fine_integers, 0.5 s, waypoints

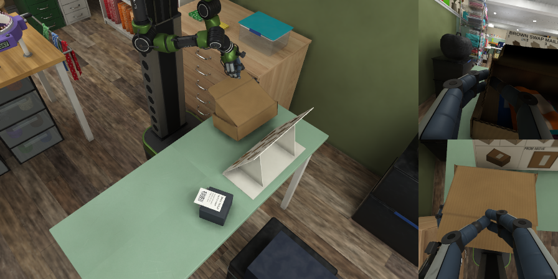R 447 46 265, 39 6 -92, 15 -99 0, 0, tips 0 -5 145, 12 4 146, -12 4 145. L 478 183 128, 100 9 1, 9 -99 9, 0, tips 0 9 145, 12 -5 147, -12 -7 146. Base. Camera 1198 -904 1204, -45 46 -77, 70 72 2
44709,4590,26505,-30413,-2230,-6323,0,0,-509,14458,1152,373,14642,-1152,386,14529,47768,18338,12765,21970,1996,22307,0,0,890,14502,1151,-526,14651,-1151,-743,14618,0,0,0

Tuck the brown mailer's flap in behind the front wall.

44717,4649,26541,-30411,-2232,-6326,0,0,-257,14356,1151,212,14579,-1151,320,14513,49118,18206,12574,23232,1960,21129,0,0,-187,14012,1151,232,14301,-1151,484,14059,1,-16,0
